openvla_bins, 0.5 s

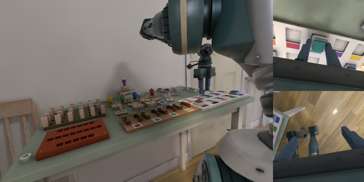R 712 -196 492, 10 98 20, 93 -2 -37, 110. L 368 -3 692, 10 97 20, 91 -17 39, 36. Base. Camera 211, -10 -98 -20

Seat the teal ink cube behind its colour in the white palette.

128 128 128 128 128 128 255 128 132 127 128 128 128 62 128 128 128
